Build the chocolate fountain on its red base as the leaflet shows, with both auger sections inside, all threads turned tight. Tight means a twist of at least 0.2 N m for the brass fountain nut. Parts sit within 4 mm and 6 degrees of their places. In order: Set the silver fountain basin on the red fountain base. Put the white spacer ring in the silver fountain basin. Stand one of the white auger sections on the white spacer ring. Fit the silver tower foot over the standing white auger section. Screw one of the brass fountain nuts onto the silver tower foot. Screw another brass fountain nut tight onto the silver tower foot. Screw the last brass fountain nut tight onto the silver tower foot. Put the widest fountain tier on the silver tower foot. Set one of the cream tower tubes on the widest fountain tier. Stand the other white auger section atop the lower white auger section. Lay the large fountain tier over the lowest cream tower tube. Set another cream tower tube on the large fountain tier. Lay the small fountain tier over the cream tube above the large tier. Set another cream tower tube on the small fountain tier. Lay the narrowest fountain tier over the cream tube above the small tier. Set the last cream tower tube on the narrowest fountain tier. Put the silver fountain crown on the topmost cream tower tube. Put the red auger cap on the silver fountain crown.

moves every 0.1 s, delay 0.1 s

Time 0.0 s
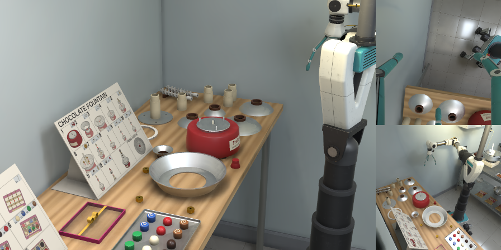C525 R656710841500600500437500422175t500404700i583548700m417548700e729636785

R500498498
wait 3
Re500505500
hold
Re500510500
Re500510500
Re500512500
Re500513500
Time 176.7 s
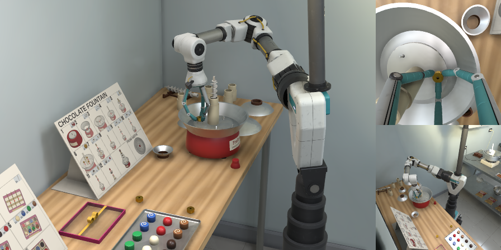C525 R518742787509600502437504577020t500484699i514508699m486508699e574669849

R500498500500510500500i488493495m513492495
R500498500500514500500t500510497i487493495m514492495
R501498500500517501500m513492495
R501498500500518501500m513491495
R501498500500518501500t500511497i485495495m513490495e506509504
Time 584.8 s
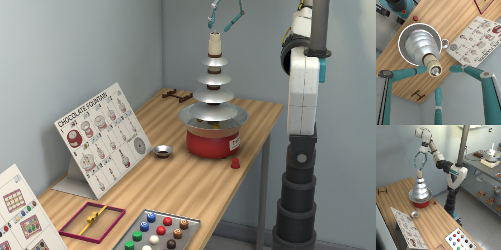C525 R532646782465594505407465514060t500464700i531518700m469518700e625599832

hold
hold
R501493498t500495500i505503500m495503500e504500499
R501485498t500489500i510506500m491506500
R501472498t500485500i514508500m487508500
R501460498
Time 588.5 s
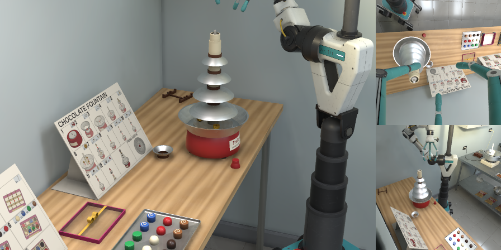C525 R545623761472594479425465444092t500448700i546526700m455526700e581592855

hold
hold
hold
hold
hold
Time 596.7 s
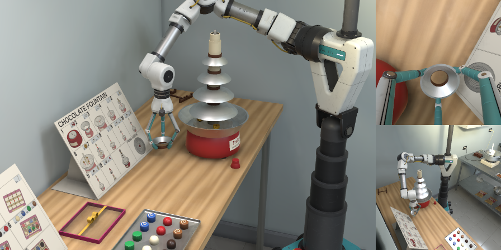C525 R482759765500600499412500547042t500474698i525514698m476514698e524629821

R509431503501501500500
R513428504
R516426506501502499500e526469521
R519425506i483493496m517493496e527470522
R520425507e528472521
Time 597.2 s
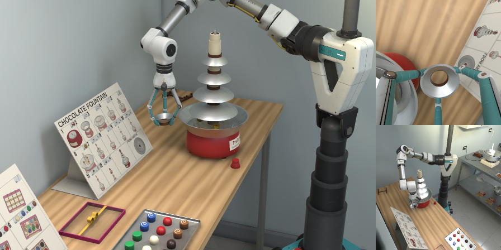C525 R485734766500600499412500548042t500474698i525514698m476514698e533617829

R521426507501501500500e529474521
R521426507501502500500e529476520
R521426507e528478518
R521426507500502499500e528479516
R521426507
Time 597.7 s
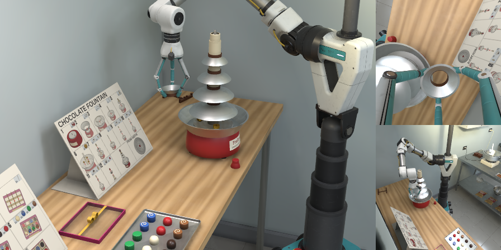C525 R492706769500600500413500550042t500475698i525514699m476514699e545606837

R521426507500502499500
R521425507
R521425506501502500500e519491512
R522426507e516492510
R523427507501502500500
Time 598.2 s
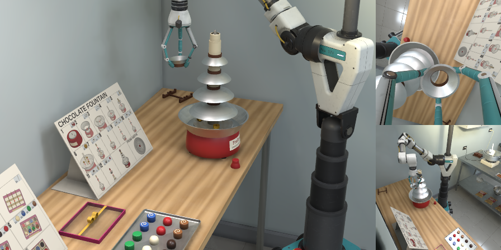C525 R500678771500600499414500551042t500475698i525514699m476514699e555598842

R526429509
R532433510500503500500
R539439512500503500500
R547451516500504499500
R552464518501504499500
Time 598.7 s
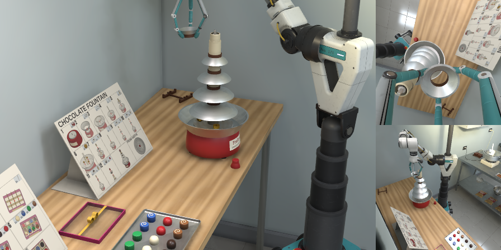C525 R509651775499600499416500554042t500475698i525514699m476514699e564593846

R552480518501504499500
R548493517501504500500e525506527
R538503513m518493495e518509524
R527508509500502499500e512509519
R516507504e505508513
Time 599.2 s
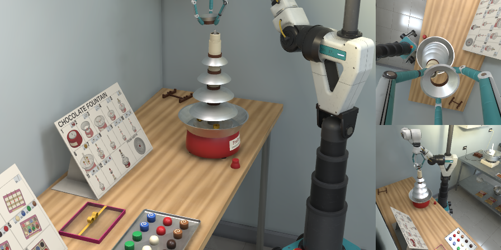C525 R527643782499600500419500558042t500475698i525514699m476514699e575593854

Ri482493495
R504501500
hold
R503499500
hold
hold
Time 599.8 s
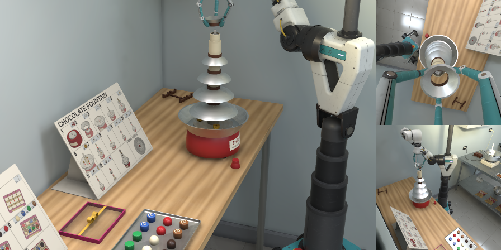C525 R531645783501600500419501559042t500475698i525515699m476515699e576594857

R503500499502500502500
R504503498503500504500
R506508497505500506500
R507513497506500507500
R506517498505500506500
R504518499
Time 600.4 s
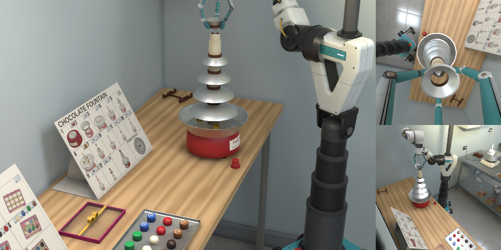C525 R532648783496600504419494559042t500475698i525515699m476515699e578593856

R503516499t500508499i482494495m518493495
R502512500
R502508500
R502505499
hold
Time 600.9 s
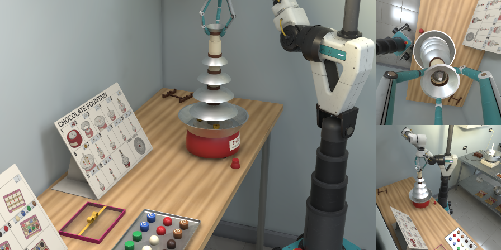C525 R532654783493600507420490559042t500475698i525515699m476515699e578593857

hold
hold
R502499500
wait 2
R502501500
R502504500
R502508499
